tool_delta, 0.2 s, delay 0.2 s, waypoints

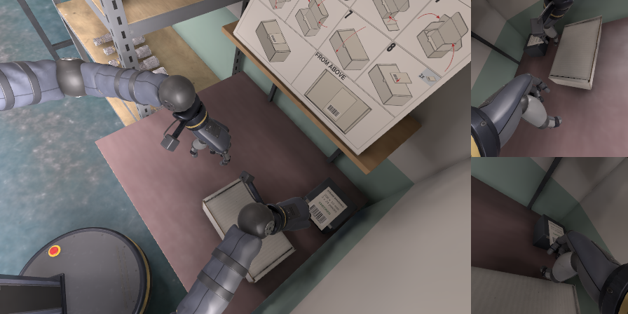R 231 668 184, 18 98 7, 92 -20 34, 17, tips 15 24 124, 15 70 125, 6 43 74, -9 40 66, -22 39 60. L 6 614 315, -13 99 -1, -97 -12 20, 41, tips 15 -8 124, 15 -85 125, 6 -44 74, -10 -40 66, -22 -39 59. Base. Camera 1528, 11 88 46, 99 -13 0

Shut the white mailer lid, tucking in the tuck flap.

R495474497499500500503t500498500i500502500m500501500r500500500l500500499 L500500500500500500501t500500500i500500501m499500500r500500500l500500500
